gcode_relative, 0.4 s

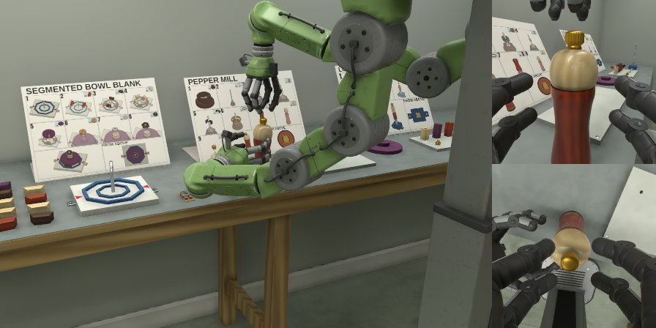R 617 63 224, 1 0 -100, 20 -98 0, 32, tips 18 -24 146, 18 24 146, -18 24 146, -18 -24 146. L 583 108 128, 38 -92 14, -92 -38 0, 72, tips 18 44 146, 18 -45 146, -18 -44 146, -18 43 146. Base. Camera -634 949 603, 78 -52 -34, -55 -83 2

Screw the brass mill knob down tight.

T1 G91 G1 X-19.9 Y-64.8 Z26.1 A0.0 B0.0 C0.0 S31.7
T2 G91 G1 X-27.8 Y66.5 Z-0.2
